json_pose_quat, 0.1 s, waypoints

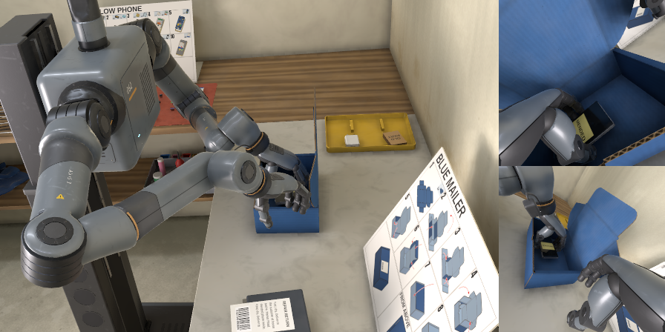R 436 -157 918, 6 7 -100, 68 73 9, 55, tips 16 11 123, 27 82 125, 6 83 124, -16 83 121. L 435 54 822, 1 -3 -100, -100 -7 0, 53, tips 16 -11 123, 27 -81 125, 6 -81 124, -16 -80 121. Base. Camera 526 -1117 1686, -13 82 -55, 99 9 -10
{"right": {"position": [0.436, -0.157, 0.918], "rotation": [0.017, 0.364, 0.930, 0.042], "gripper": 0.055, "thumb": [0.016, 0.011, 0.123], "index": [0.027, 0.082, 0.125], "middle": [0.006, 0.083, 0.124], "ring": [-0.016, 0.083, 0.121]}, "left": {"position": [0.435, 0.054, 0.822], "rotation": [0.007, 0.733, -0.680, 0.011], "gripper": 0.053, "thumb": [0.016, -0.011, 0.123], "index": [0.027, -0.081, 0.125], "middle": [0.006, -0.081, 0.124], "ring": [-0.016, -0.080, 0.121]}, "base": [0.000, 0.000, 0.000]}

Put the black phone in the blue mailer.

{"right": {"position": [0.436, -0.158, 0.918], "rotation": [0.014, 0.361, 0.932, 0.043], "index": [0.027, 0.083, 0.125]}, "left": {"gripper": 0.038, "thumb": [0.016, -0.019, 0.123], "index": [0.027, -0.077, 0.125], "middle": [0.006, -0.079, 0.124], "ring": [-0.016, -0.079, 0.121]}, "base": [0.000, 0.000, 0.001]}
